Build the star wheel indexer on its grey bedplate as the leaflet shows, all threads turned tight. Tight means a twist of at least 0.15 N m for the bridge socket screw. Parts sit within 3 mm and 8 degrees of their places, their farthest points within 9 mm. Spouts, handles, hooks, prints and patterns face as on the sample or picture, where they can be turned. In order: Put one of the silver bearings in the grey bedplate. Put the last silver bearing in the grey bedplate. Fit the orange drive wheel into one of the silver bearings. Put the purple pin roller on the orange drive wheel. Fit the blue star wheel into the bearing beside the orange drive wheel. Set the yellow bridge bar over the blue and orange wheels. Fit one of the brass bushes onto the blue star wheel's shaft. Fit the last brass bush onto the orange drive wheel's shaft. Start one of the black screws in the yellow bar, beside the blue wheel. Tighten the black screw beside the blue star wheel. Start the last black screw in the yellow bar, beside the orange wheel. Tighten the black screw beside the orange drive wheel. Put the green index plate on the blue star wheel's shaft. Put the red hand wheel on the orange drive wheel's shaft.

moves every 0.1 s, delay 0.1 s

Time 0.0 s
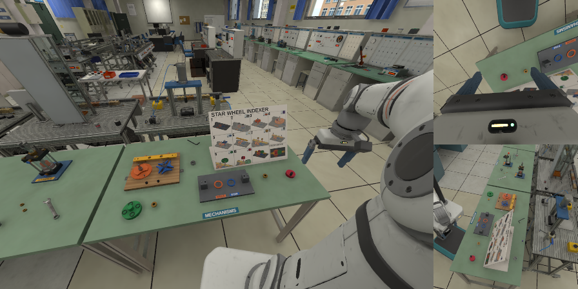C541 R589600334500600500401500513110e541520257

hold
R498499506500501500500
R494498516500502500500
R490496530501508500500
R486494542502517501500
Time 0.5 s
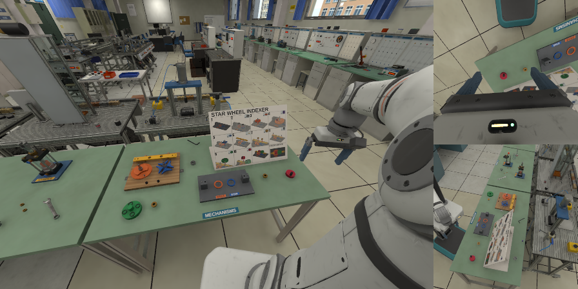C541 R588599338500600500401500515110e542521259

R484493546502526502500
R485494544503531502500
R487495539503534502500
R488495535503536503500
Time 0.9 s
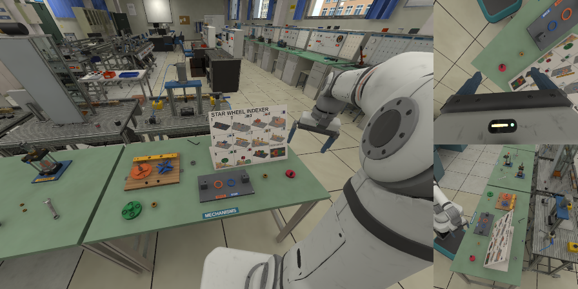C541 R581597356499600503413497550110e546522269

R488495534503536504500
R488495534503536504500
R488495533503536504500
R489495533503536505500
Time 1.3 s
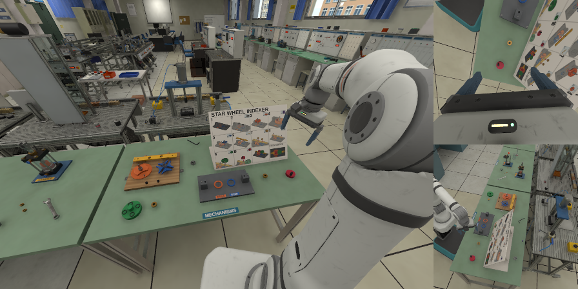C541 R576595370497600507449492585110e548523277

R489495533503536505500
R489495533502535506500
R488495533502535506500
R489495533502535506500
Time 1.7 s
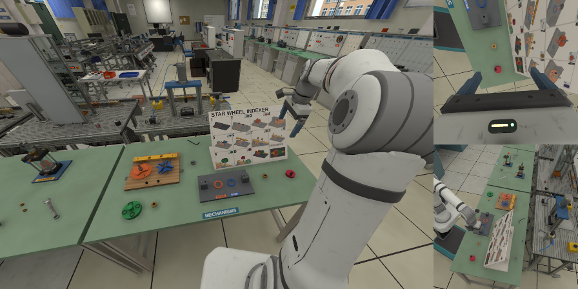C541 R572593383494599512497487599110e549526286

R488495533502536507500
R488495533501536507500
R489495534501535508500
R489495534501535508500
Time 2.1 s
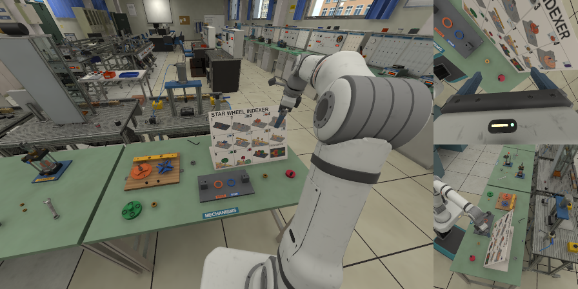C541 R567591397493598517546488588110e550529295

R488495535501535508500
R486494539501535509500
R484494544501531508500
R484493548501525507500
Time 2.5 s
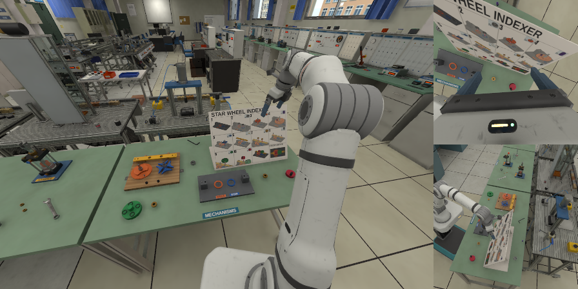C541 R561589412491597522583496556110e550535306

R485494543501516504500
R489496532500508502500
R494497518500502501500
hold
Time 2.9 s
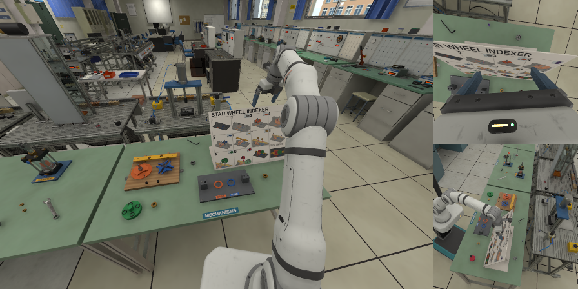C541 R556587427491597523592500538110e550546321

R500499501
hold
hold
R500498500
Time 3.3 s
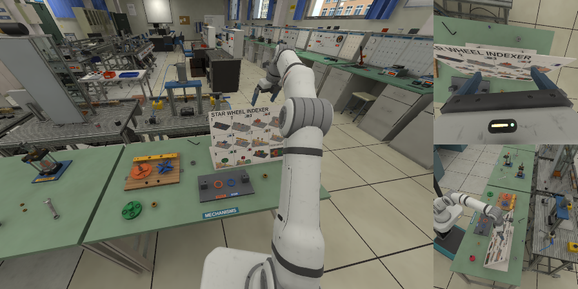C541 R555586428490597523592500538110e550549324

R500493500e500492499
R500487500e500485499
R500480500e500478499
R500475499e500477499
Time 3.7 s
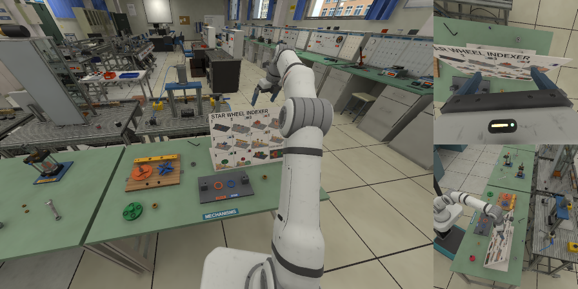C541 R555587428490597524592500538110e550550324

R500470500e500477501
R500471500e500477501
R500473500e500477500
R500476499e500476499
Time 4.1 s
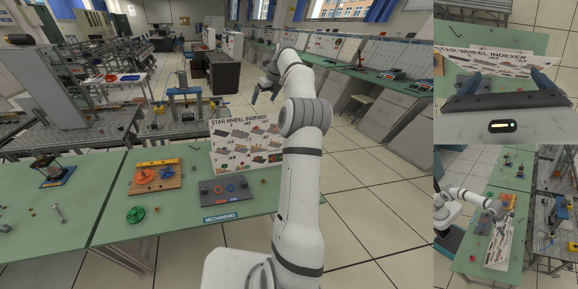C541 R555585428490597524592500538110e550550324

R500477499e500476499
R500476500e500477499
R500477500e500477500
R500477500e500477500
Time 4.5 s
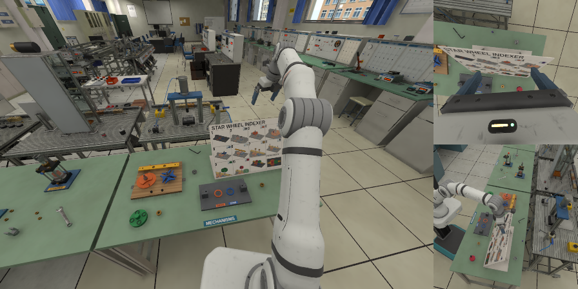C541 R555585428490597524592500538110e550550324

R500477500e500476499
R500476500e500476499
R500477500e500476499
R500479500e500475498
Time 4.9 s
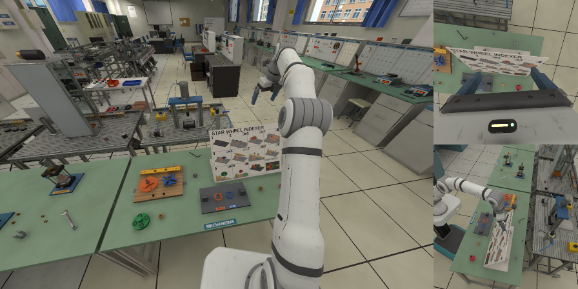C541 R555585428490597524592500538110e550550324

R500483500e500475497
R500490500
hold
hold
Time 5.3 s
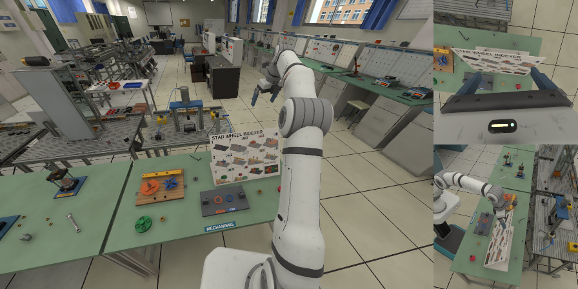C541 R555587428490597524592500538110e550548324

hold
hold
R500499499
B503500498
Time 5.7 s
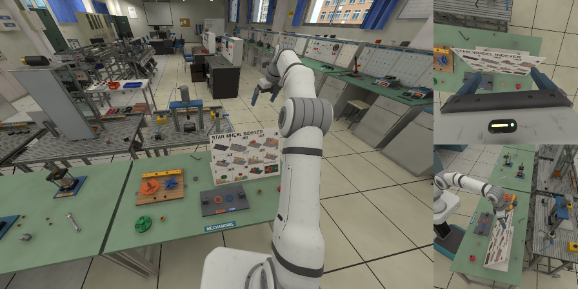C541 R555586428490597523592500538110e550549324

B509500495
B516500490
B523500484
B529499478
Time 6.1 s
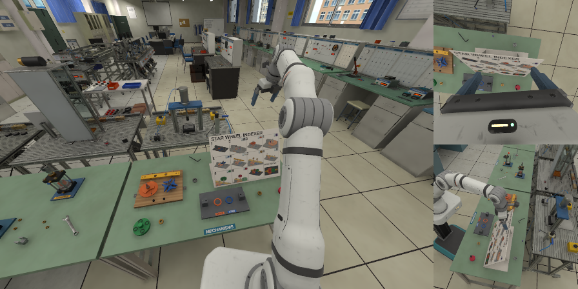C541 R555586428490597524592500538110e549549323

R502500500 B535499473
B539498470
B543497468
B546496466
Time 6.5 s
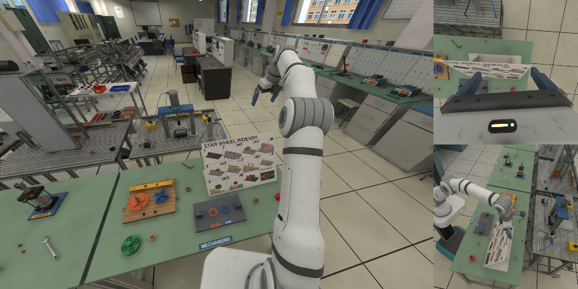C541 R556586428490597524592500538110e549549322

B547495467
B547495470
B546494475
B544493482
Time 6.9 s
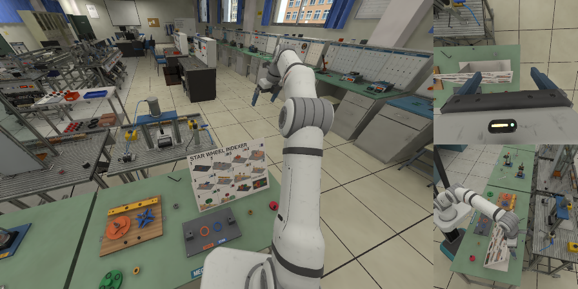C541 R556587428490597523592500538110e549549322

R499500500 B540493488
B535492492
B531491497
B526490501
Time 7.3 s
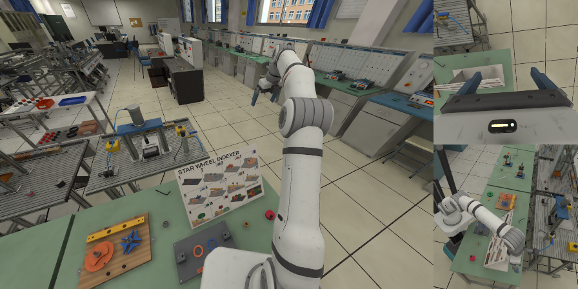C541 R556587428490597523592500538110e549549322

B520490505
B512489509
hold
hold
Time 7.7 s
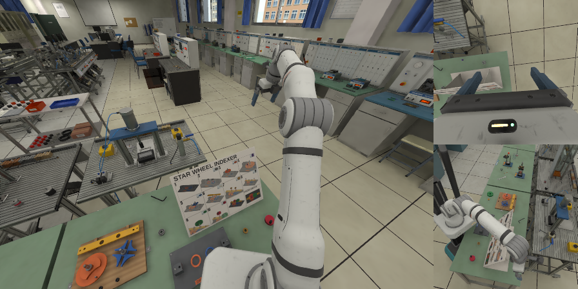C541 R555587428490597523592500538110e550549323

hold
hold
hold
hold
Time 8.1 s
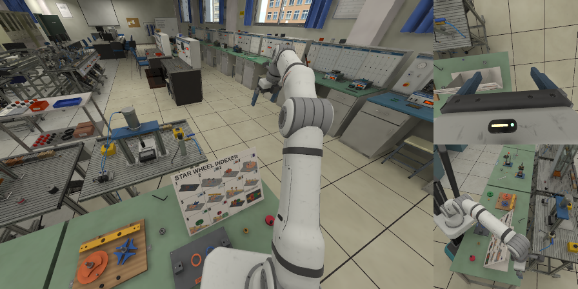C541 R555587428490597523592500538110e550549323

hold
hold
R494498498500500500460 B500500500
R485498494500500500460
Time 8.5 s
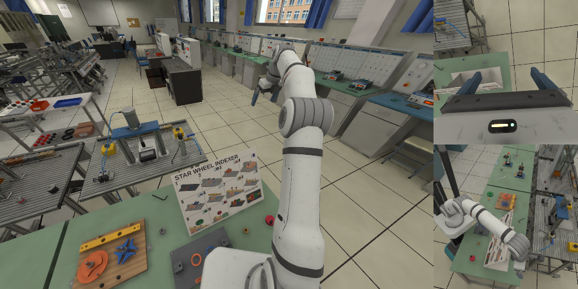C541 R555587428490597523592500538110e550549324

R473507489499500499460
R463520486498499499460
R458533486496499498460
R457536484496499498460
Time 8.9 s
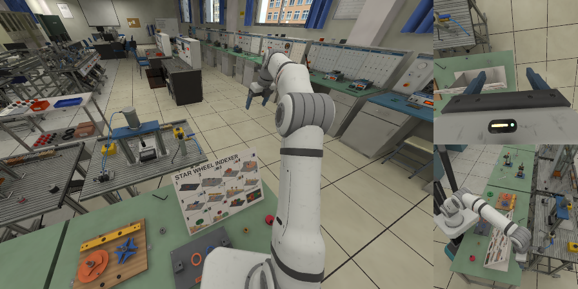C541 R544592424491597521592500539086e545544319

R457537482494499497465
R459539483493498496500
R462542485492498496500
R466546486492498496500
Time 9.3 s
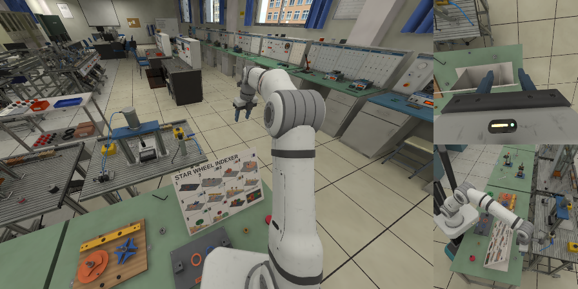C541 R527607417496599513591498541050e537541316

R472550487491498496500
R477553489491498496500
R482555492491498496500
R485557492492498496500
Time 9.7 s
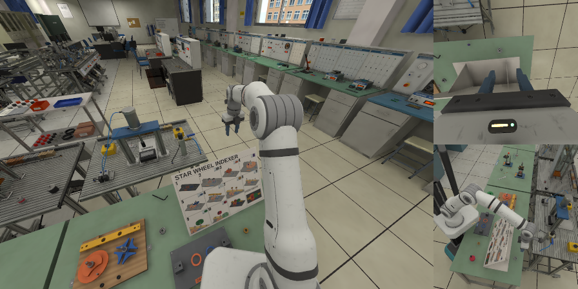C541 R516628412501600501590498543046e531546321

R488558493492498496500
R490558494492498496500
R493558495491498496500
R494558496491498497500
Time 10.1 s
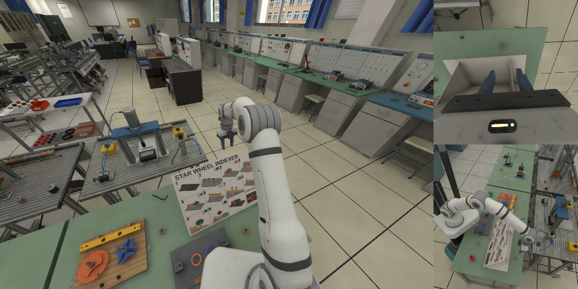C541 R511652409508599489589498546046e526556330

R495558496492498497500
R496558496493498497500
R497558497494498497500
R498559497494499498500
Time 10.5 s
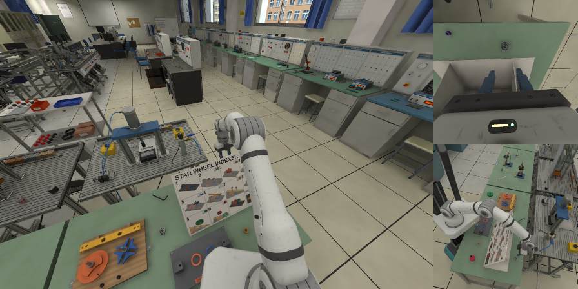C541 R510676407513597478587499549046e521571340

R498558498496499498500
R499554499498499499500
R499542499
R500529500500500500500
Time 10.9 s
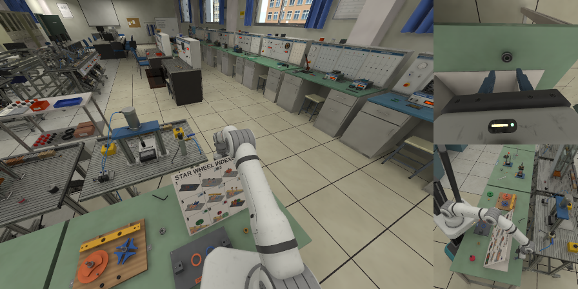C541 R509698407516595473587500550046e519588347

R500514500
hold
hold
hold
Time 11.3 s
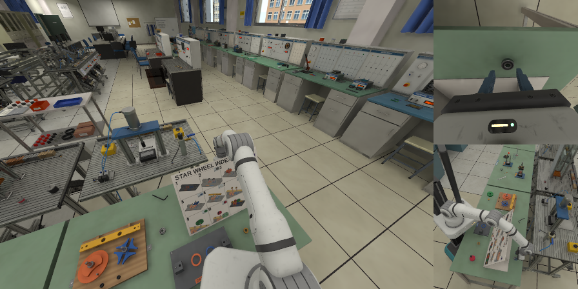C541 R509704407516595473587500550046e518594349

hold
hold
R501499500
hold
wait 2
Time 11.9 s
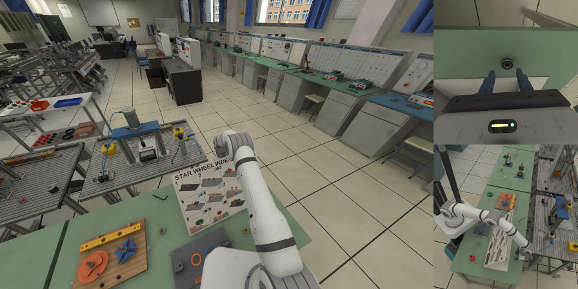C541 R509704407516595473587500550046e518593349

R502503500
R504507499
R504510499
R503510499
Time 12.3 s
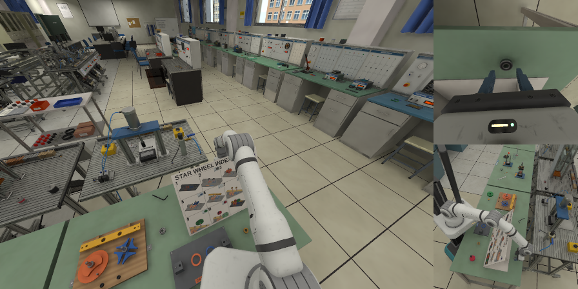C541 R510706407516595473587500550046e519594349

R501510500
R500509500
R500506500
hold
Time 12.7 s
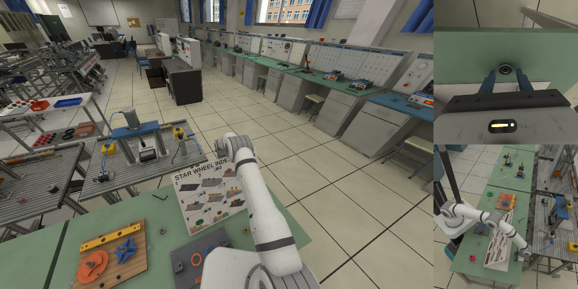C541 R511710406516595473587500550046e519597350

hold
R500500500500500500460
R500500500500500500460
R500500500500500500460
R500500500500500500460
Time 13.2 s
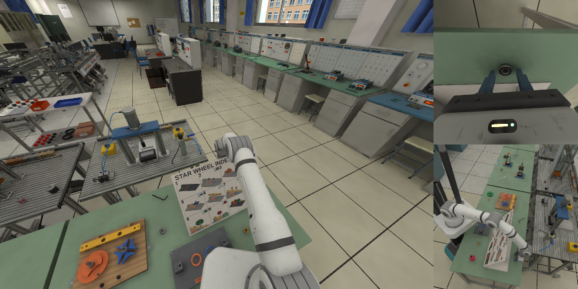C541 R511710407516595473587500550042e519597350

R500500500500500500467
hold
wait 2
R500489499
R500477499
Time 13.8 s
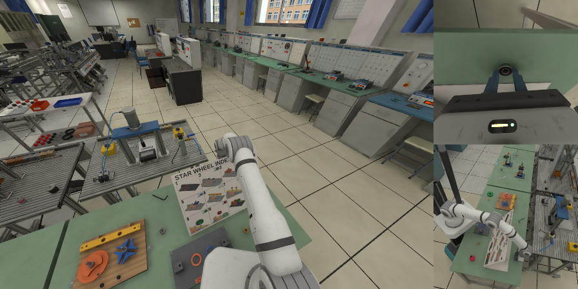C541 R511710407516595473587500550030e519597350

R500461500
R500452500
R499445501
R499443500
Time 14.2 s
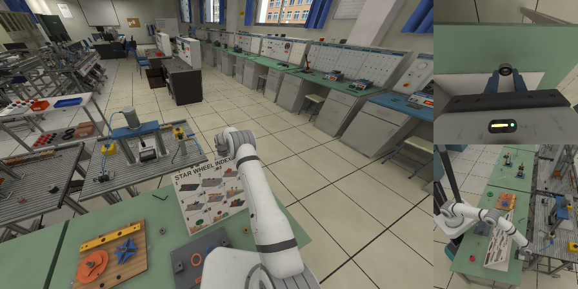C541 R511697407516595474587500550030e520588348

R499442500
R500442501
R500443501
R500443500
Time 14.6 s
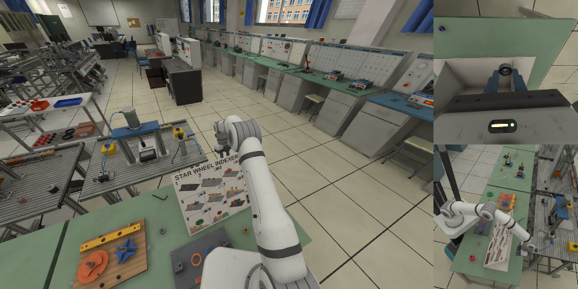C541 R510673407516595474587500550030e521575342

R500443500
R500442500
R500443501
R499443501
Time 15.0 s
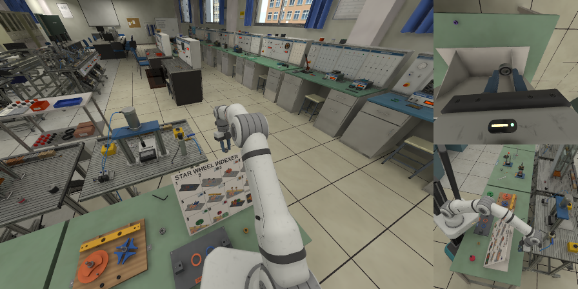C541 R510650407515595474587500550030e522565337

R499445501
R500449500
R500460500
R500472500
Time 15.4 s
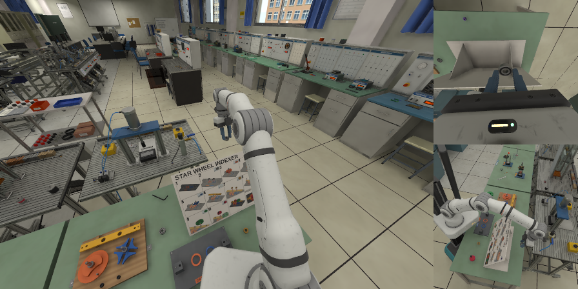C541 R510628408515595474587500550030e523560333

R500486500
hold
hold
hold
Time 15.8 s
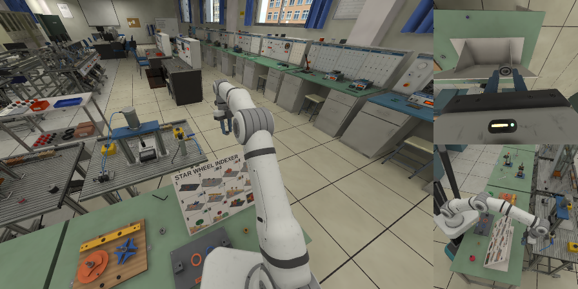C541 R510620408516595473587500550030e523560333

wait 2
B495500496
B486500490
B475500481
B465501471
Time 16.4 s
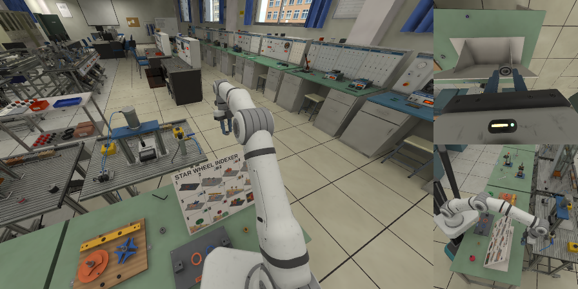C541 R510621407516595473587500550030e523560332

R501498498 B457501461
B450501453
B444501445
B439501439
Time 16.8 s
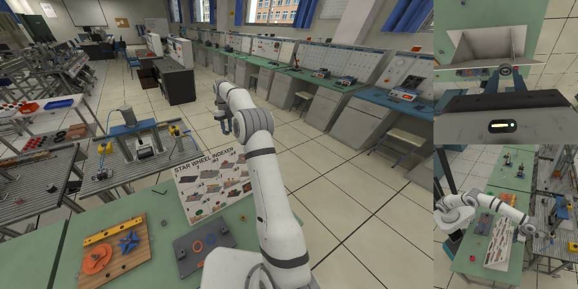C541 R510620408516595473587500550030e523560333

R500499499 B437501435
B438501431
R501500500 B441501428
B446502428
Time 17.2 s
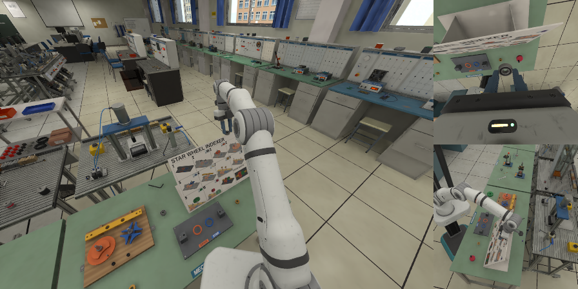C541 R511620408516595473587500550030e523560333

B451503430
B459502437
B467502445
B478502454
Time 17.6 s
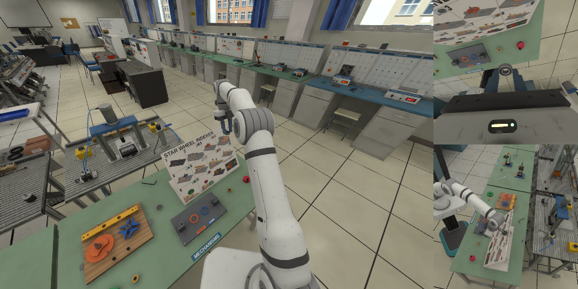C541 R511620408515595473587500550030e523560333

R499501501 B488502463
hold
hold
R498500500
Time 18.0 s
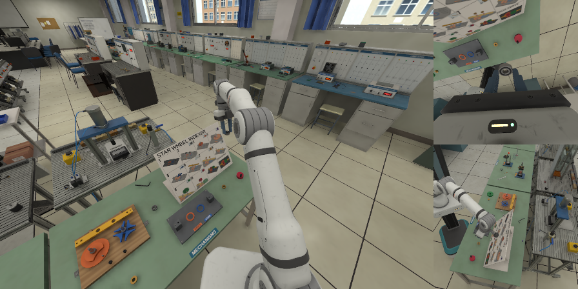C541 R510620408515595473587500550030e523560333

hold
hold
hold
hold
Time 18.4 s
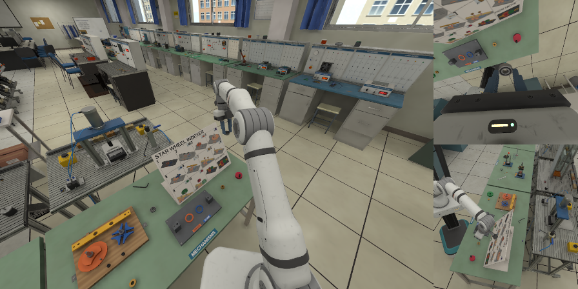C541 R510620408516595473587500550030e523560333

hold
R496500494 B500500500
R492501487
R486509476500498500500
R481520468500496500500
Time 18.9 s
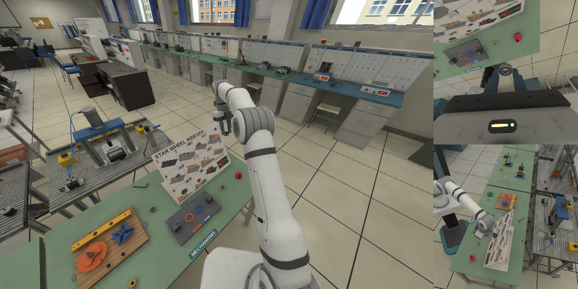C541 R509621405516595473587500550030e522557331

R477528462501493501500
R475530460501491501500
R475530459501488501500
R475531460501486501500
